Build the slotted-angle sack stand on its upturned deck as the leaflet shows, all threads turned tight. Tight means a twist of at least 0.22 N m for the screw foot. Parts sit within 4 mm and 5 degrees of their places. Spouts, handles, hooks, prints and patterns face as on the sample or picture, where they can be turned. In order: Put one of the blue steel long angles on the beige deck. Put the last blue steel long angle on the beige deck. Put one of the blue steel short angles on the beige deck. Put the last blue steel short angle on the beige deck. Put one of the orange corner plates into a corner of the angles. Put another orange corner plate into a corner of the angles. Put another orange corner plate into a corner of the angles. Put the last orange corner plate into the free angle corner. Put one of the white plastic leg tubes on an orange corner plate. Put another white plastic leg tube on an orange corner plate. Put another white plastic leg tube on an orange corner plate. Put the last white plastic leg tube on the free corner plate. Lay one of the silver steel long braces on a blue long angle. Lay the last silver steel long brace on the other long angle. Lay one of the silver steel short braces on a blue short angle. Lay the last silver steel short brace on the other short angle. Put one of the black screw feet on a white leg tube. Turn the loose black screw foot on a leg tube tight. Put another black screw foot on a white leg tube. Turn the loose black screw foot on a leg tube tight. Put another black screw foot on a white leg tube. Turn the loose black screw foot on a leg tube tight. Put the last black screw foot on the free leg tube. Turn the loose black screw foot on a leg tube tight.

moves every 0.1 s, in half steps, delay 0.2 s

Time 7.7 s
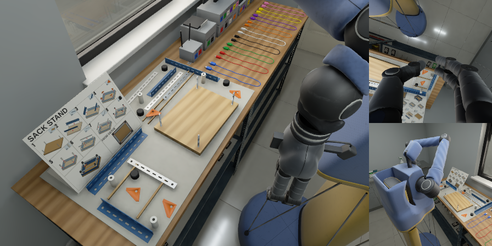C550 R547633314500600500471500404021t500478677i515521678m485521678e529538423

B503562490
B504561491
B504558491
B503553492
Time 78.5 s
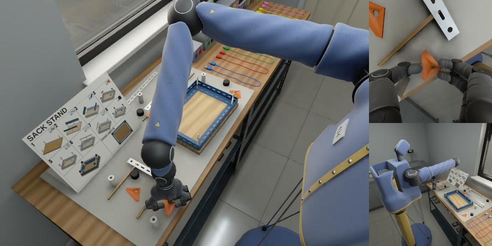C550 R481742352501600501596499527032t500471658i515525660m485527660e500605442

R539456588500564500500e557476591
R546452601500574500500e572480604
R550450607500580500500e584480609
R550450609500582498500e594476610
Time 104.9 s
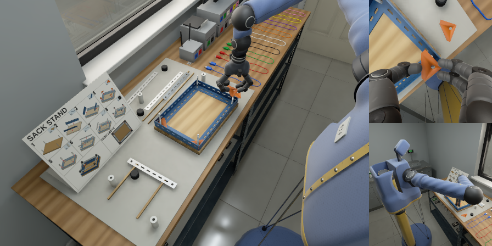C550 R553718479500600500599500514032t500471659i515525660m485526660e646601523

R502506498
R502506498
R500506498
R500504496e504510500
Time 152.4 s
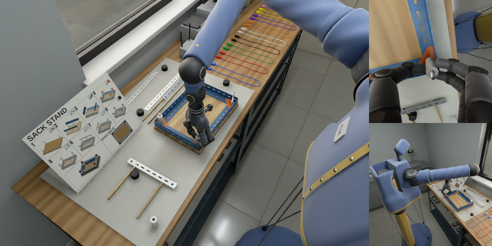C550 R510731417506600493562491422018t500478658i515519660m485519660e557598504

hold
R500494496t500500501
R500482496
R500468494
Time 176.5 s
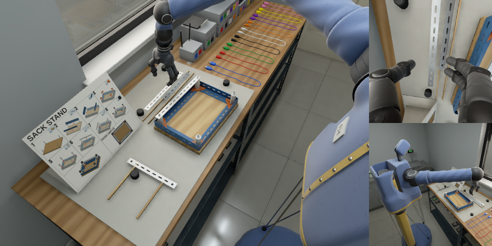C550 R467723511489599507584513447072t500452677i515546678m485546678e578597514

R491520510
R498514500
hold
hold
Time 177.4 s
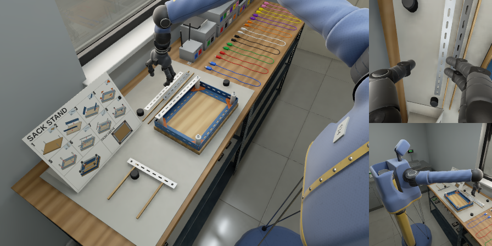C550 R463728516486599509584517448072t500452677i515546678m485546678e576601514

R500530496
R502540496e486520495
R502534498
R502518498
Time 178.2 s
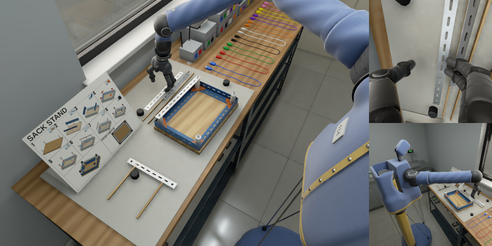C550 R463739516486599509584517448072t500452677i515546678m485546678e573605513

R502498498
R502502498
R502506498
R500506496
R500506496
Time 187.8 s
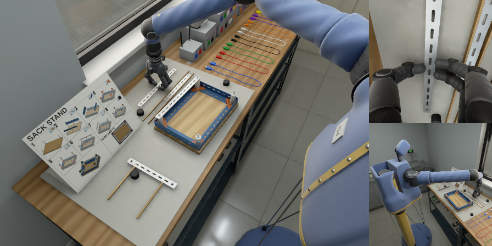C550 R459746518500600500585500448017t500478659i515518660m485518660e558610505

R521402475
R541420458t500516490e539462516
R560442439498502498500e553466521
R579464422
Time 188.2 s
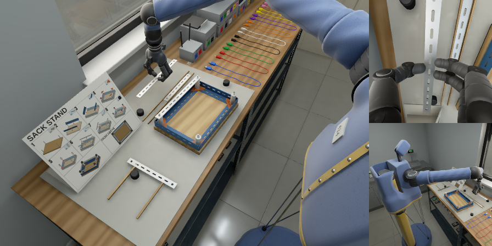C550 R461728517499600501585501448017t500478660i515517660m485517660e565600509

R589480411498504498500t500517489i500487494m500487494
R596490405
R596492405498502498500t500518488i500486493m500486493e565502522
R596492403498502498500e557502517
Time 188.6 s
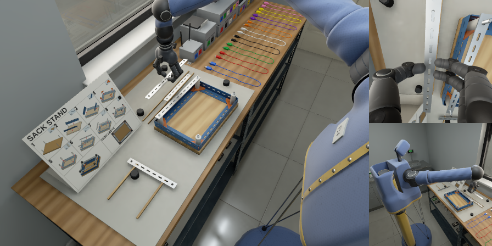C550 R478717501500600501584501446017t500478660i515518660m485518660e580595514

R594492403498502498500e551506515
R594492403498502498500t500519487i500485492m500485492e547506513
R596492403498504498500e543506511
R596492403t500520486e538506508
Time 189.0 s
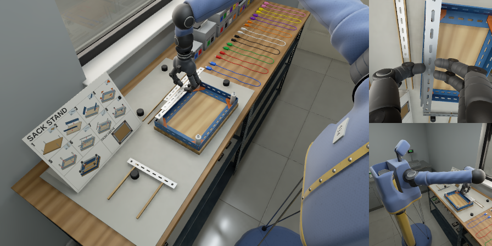C550 R496716483499600501583501445017t500478660i515517661m485517660e593595519

R594492407498502498500e534506508
R585494415t500521485i500484491m500484491e524508505
R572494426498502498500e516506503
R556500441e510508503
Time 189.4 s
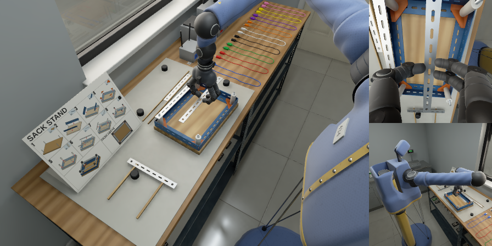C550 R517714463499600501582502443017t500478660i515517661m485517660e602595521

R541506458e508510502
R521514477e502512500
R511516489e502514500
R504510494498500498500e506510502
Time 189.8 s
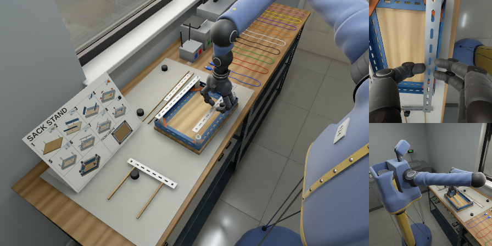C550 R532714449499600501581501442017t500478660i515517661m485517660e603596521

hold
R500496498
hold
hold
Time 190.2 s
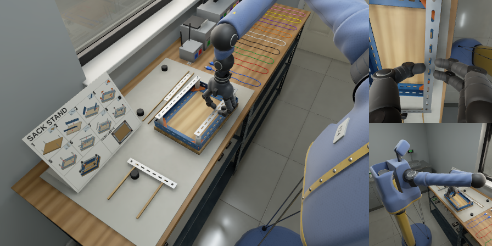C550 R533717448500600500581500442017t500478660i515517661m485517660e602597521

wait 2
R502498496
R500504496500502500500
R500506496
R500504496
R502504496
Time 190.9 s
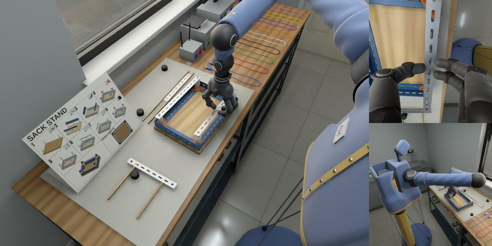C550 R533718448500600500581499441017t500478660i515517661m485517660e602598521

R502506496
R500506496
R500506496
R500506498
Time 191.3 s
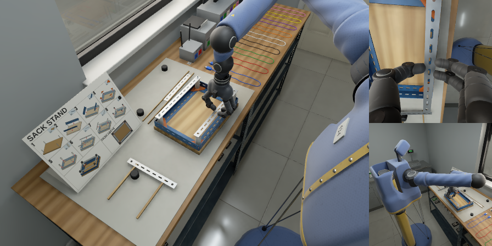C550 R533720447501600500581499441017t500478660i515517661m485517660e602599521

R502506498
R502504498
hold
hold
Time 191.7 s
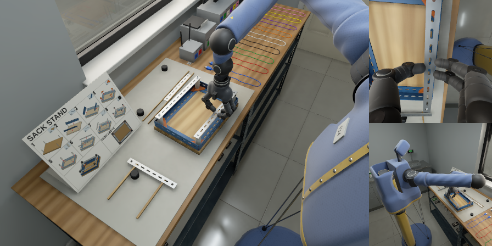C550 R533722447501600500581499441017t500478660i515517661m485517660e601600521

R500496496
hold
hold
R502500498
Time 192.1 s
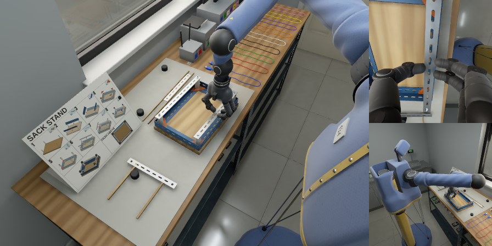C550 R533723447500600500581499441017t500478660i515517661m485517660e601600521

R502504498t500522484i500485492m500484492
R500506498
R500504496
hold
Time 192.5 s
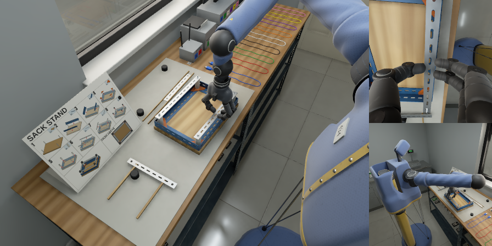C550 R533724448500600500581499441017t500479660i515518661m485518661e601601521

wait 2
R502498498t500511493i500491496m500491496
Rt500500501i500499500m500499500
Rt500498500i500502500m500502500
Rt500497500i500503500m500503500
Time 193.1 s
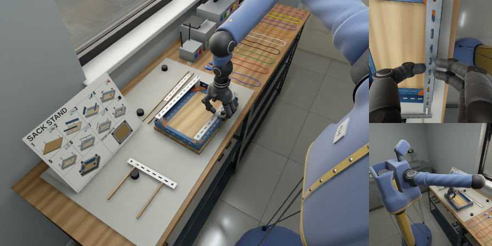C550 R533724447500600500581499441017t500479660i515518661m485518661e601601521

Rt500496500i500505500m500505500
Rt500498499
Rt500500499i500501499m500501499
Rt500501499
R500490496t500495499i500505499m500505499
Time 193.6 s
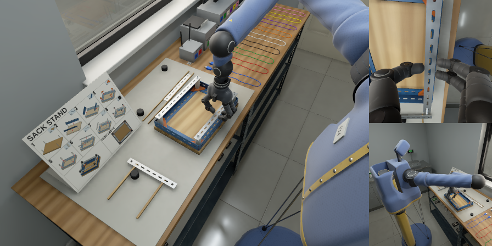C550 R533725448500600500581499441024t500475660i515521661m485521661e601601521

R500476496t500495500
R494460492502504500500i500505500m500505500e502480500
R487450485502510500500e492472498
R470456468500518500500e463474488
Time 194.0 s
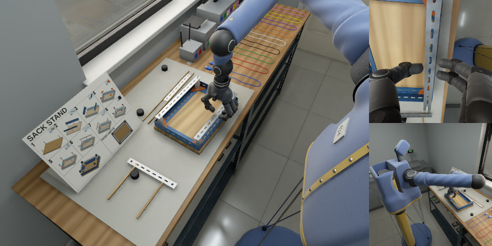C550 R533723447500600500581499441029t500473658i515524660m485524660e601600521

R449476453500530500500e429484480
R428492438500542500500e401492472
R412504423500552500500e378498459
R403510414500556500500e373504452
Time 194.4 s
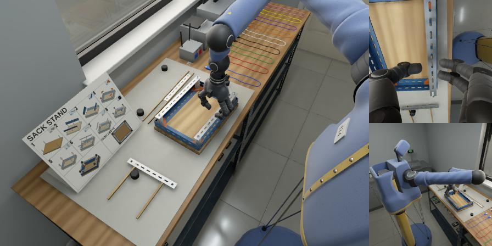C550 R526715442500600500572500430035t500471659i515527660m485527660e591595518

R401510410500558500500e371510442
R399508410500560502500e381512439
R401508410500560502500e390516435
R401508410500560502500e396520432
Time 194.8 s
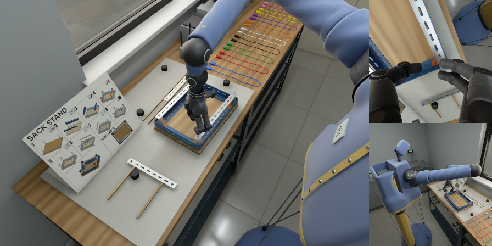C550 R505717424501600500537500407035t500471659i515528660m485528660e562594506

R401508410500560502500e400520426
R403510412500560504500e407496418
R407510418500556504500e417486419
R418510429500548502500e430504428
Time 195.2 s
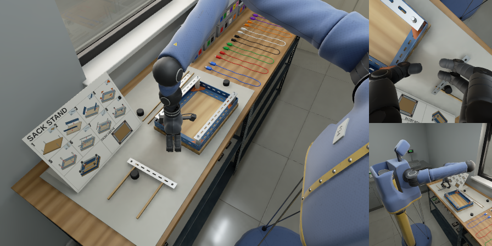C550 R483719405501600501492501400035t500471659i515528660m485528660e536597489

R431516440500542502500e445526443
R450530457500530502500e460536458
R469546474500518502500e477542479
R487548489500510504500e489536489
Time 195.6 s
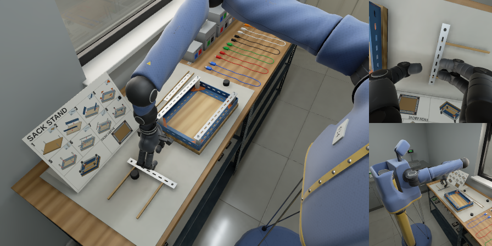C550 R465723389501600501456501410035t500471659i515528660m485528660e519597472

R496536496e496530498
R500518496e500516502
Re502508504
R502500498
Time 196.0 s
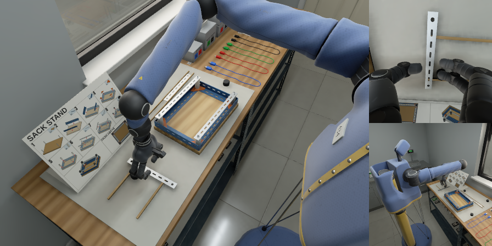C550 R460732385500600500447501415035t500471659i515528660m485528660e515604467

hold
hold
hold
R502512500
R502530502
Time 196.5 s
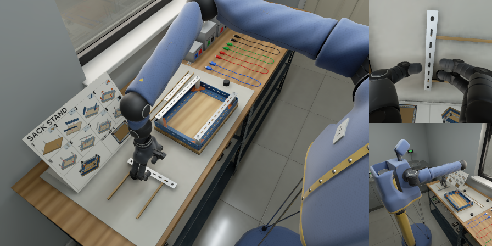C550 R460733385500600500448500415035t500471659i515528660m485528660e515605467

R502546502
R500554500500500500500t500506500i500496500m500496500
R500546498i500495500m500495500
R500528498t500505500i500495500m500495500
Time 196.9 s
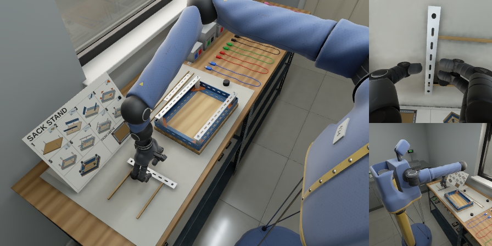C550 R460740386500600500448500415035t500471659i515528660m485528660e515609467

R502512498t500503500i500495500m500495500
Ri500495500m500495500
Rt500498500i500499500m500499500
Rt500500499i500498499m500499499
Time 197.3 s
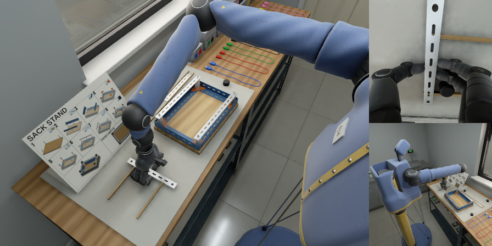C550 R460747386500600500448500415024t500476659i515522660m485522660e515615467

Rt500504497i500497498m500497498
Rt500506497i500495498m500495498
hold
Rt500506498i500494498m500494498
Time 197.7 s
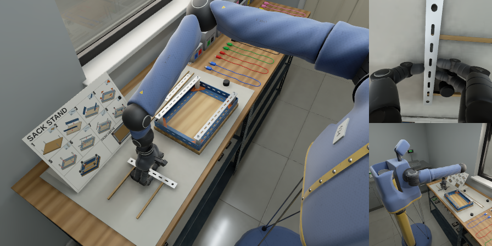C550 R460747386500600500448500415022t500477658i515521660m485521660e515615467

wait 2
Rt500506497
hold
R502494498
R502484498
R502472502e502482504
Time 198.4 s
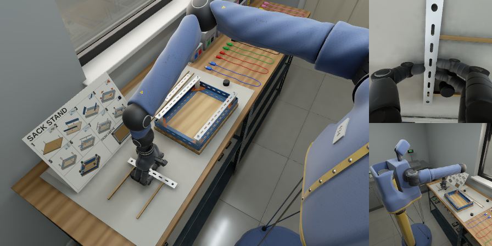C550 R460747386500600500448500415020t500477658i515520659m485520659e515615467

R511458515e513470519
R524450533500502500500
R539446558
R551448579500504498500e566464574
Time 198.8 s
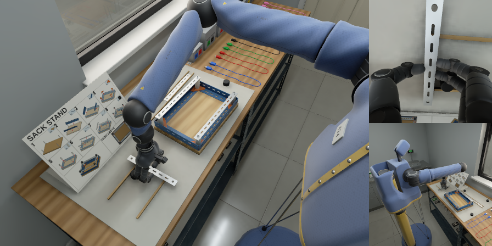C550 R461742388500600500448500415020t500477658i515520660m485520660e516611469

R557446589500506498500e576462577
R561444594e587464581
R561444594500504498500e590468573
R557446589500504498500e590468567
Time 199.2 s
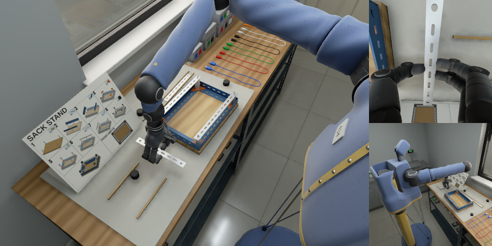C550 R471731404500600500445500416020t500477658i515520660m485520660e530602484

R550454577500504498500e583474557
R540462562
R531478546502502498500
R520488531
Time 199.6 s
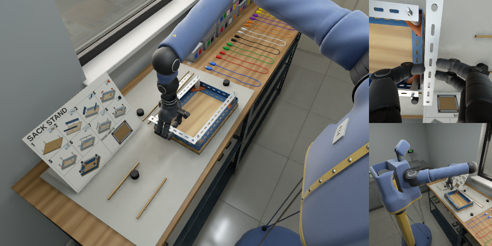C550 R483720424499600499443499418020t500477658i515520660m485520660e550595499

R511504515
R504512504
R502508500
R502500498
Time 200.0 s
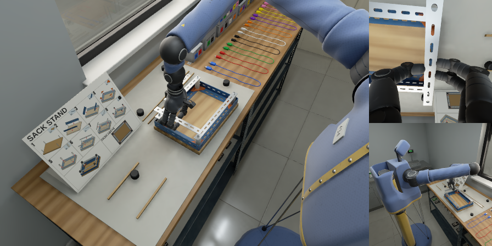C550 R488717432500600500442500418020t500477658i515520660m485520660e558594504

R502496498500502500500
hold
hold
R500498496
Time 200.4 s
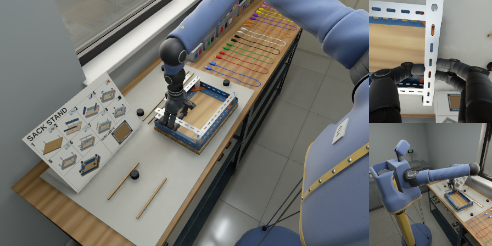C550 R488719432500600500442500419020t500477658i515520660m485520660e558595504

hold
hold
hold
R502498498
R502502496
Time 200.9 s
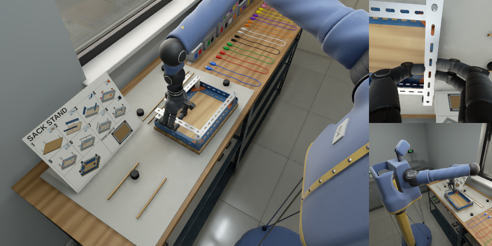C550 R488720432500600500441500419020t500477658i515520660m485520660e558595504

R502506494
R502508496
R502508498
R502506498
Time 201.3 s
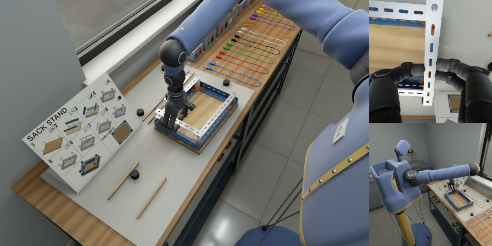C550 R488721432500600500441500419020t500477658i515520660m485520660e557596504

R502506496
R502506496
R500506498e502502502
R500504498t500506498i500494497m500494497
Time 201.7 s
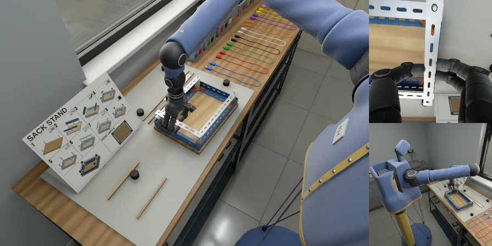C550 R488723432500600500441500419020t500477658i515520660m485520660e557598504

R500504496
R502502496
hold
hold
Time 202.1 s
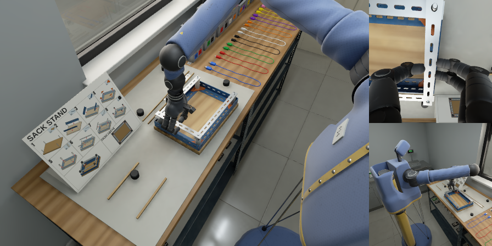C550 R488725432500600500441500419020t500477658i515520659m485520659e557598504

R500502496
R500508496
hold
hold
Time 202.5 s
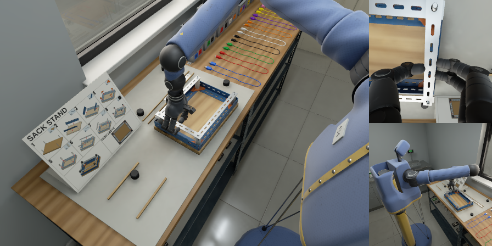C550 R488726432500600500441500419020t500477658i515520659m485520659e556598504

hold
R502498498t500504498i500496498m500496498
Rt500502500i500498500m500498500
Rt500499500i500501500m500501500
Rt500498500i500502500m500502500
Rt500497500i500503500m500503500
Rt500497500i500503500m500503500
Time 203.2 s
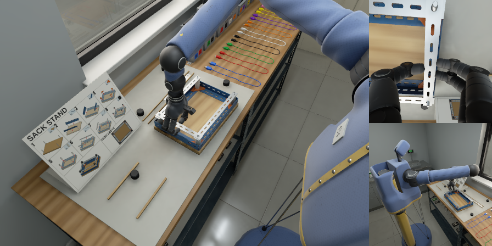C550 R488727432500600500441500419022t500476659i515520660m485520660e556599504

hold
Ri500502500m500503500
Ri500502500
hold
R500494498t500497500i500504500m500504500
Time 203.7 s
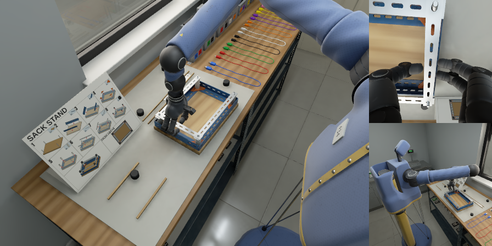C550 R488727432500600500441500419030t500473658i515524660m485525660e556599504

R500482498t500490502i500512504m500512504
R500466498t500487510i500520517m500519517
R496444508t500484517i500513515m500513515
R489432523498498502500e531466514
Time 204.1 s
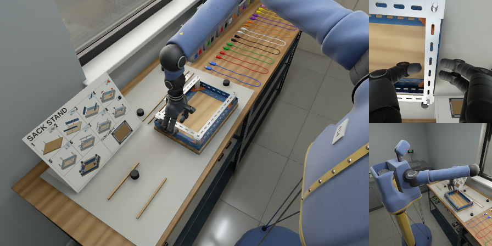C550 R488725432500600500441500419038t500469659i515529661m485530661e557598504

R475446551496498504500i500503504m500503504e543474521
R463470576494498504500t500499502e545494523
R450490601492496504500e547508525
R441498617492494508500t500499500e545510523
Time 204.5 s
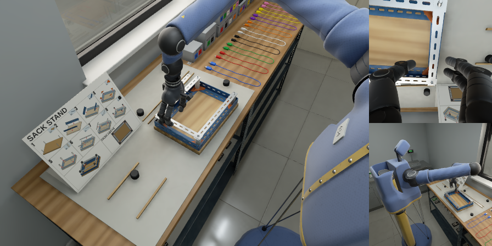C550 R484713440498600498442497418070t500453677i515545677m485545677e563592506

R441502621492496508500
R443504615492496508500
R450518595494496508500
R462532574496498506500
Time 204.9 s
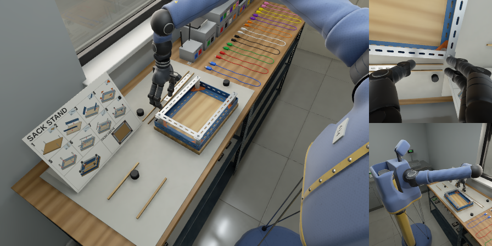C550 R472713462495599491445490417072t500452677i515547678m485547678e571593511

R477552547498498504500e490532499
R489562523500500504500e488532497
R496552506
R500530498502500502500
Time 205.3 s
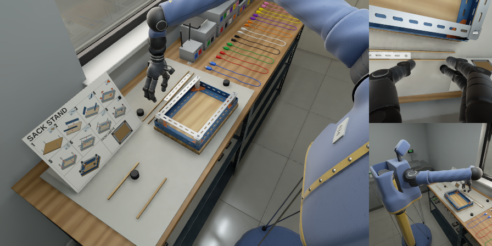C550 R463723480492599485448483416072t500452677i515547678m485547678e571599512

R502510496
hold
hold
R500498496
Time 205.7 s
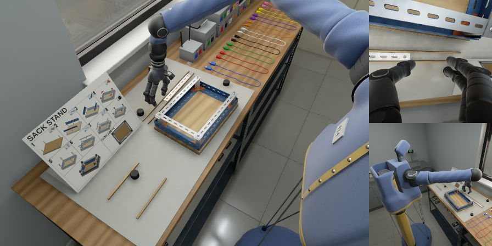C550 R463729481491599486448483416072t500452677i515547678m485547678e570603511

hold
hold
R500496496
hold
hold
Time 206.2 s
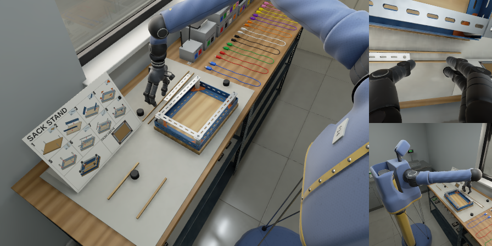C550 R463729481491599486448483416072t500452677i515547678m485547678e570603511

hold
R500508496
R500522496
R500538498
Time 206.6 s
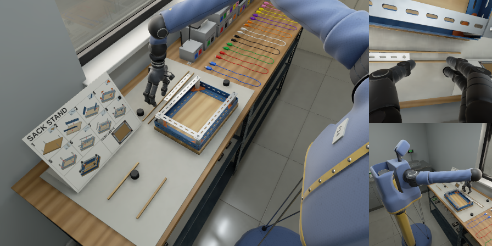C550 R463729480491599486448483416072t500452677i515547678m485547678e570603511

R500544498
R502536498
R502520498
R502508496
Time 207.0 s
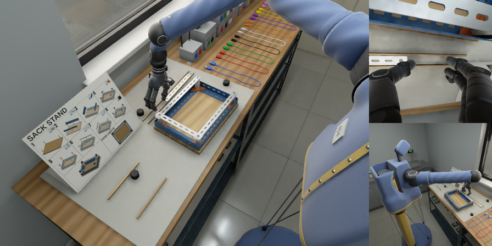C550 R462738480492599486448483416072t500452677i515547678m485547678e568607511

R502500496e494498500
Re494496500
hold
R502498500
